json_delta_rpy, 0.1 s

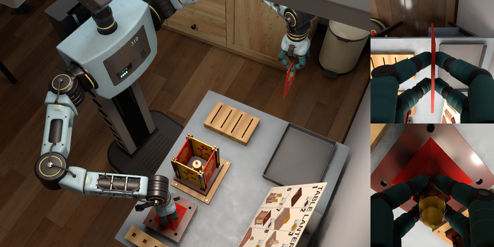R 501 -292 75, 0 0 -100, -83 56 0, 5, tips 19 -11 130, 19 10 131, -19 11 131, -19 -12 131. L 579 317 306, 5 1 -100, 98 16 5, 0, tips 19 7 130, 19 -6 130, -19 -6 130, -19 7 130. Base. Camera 889 -453 1317, -39 32 -86, 77 63 -11

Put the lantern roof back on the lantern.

{"right": {"position": {"x": -0.1, "y": 1.0, "z": 23.8}, "grip": 0.00, "thumb": {"thumb_x": -0.1, "thumb_y": 1.0, "thumb_z": -0.7}, "index": {"index_x": 0.0, "index_y": -2.5, "index_z": -2.4}, "middle": {"middle_x": 0.0, "middle_y": -2.3, "middle_z": -2.0}, "ring": {"ring_x": 0.0, "ring_y": 2.2, "ring_z": -1.8}}, "left": {"position": {"x": 13.6, "y": -14.8, "z": -11.3}, "rotation": {"roll": 0.6, "pitch": -3.3, "yaw": 0.0}}}
